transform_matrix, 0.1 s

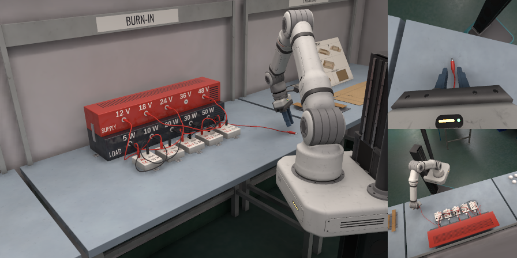R -27 -513 54, -30 22 -93, 61 79 -1, 23. Base. Camera 547 1020 708, -8 -92 -39, -99 10 -4
matrix: -0.732 0.614 -0.297 -0.027 0.571 0.790 0.224 -0.513 0.372 -0.006 -0.928 0.054; gripper: 0.023
base: 0.000 0.000 0.000

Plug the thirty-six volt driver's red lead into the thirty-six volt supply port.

matrix: -0.735 0.608 -0.299 -0.036 0.567 0.794 0.221 -0.505 0.372 -0.007 -0.928 0.032
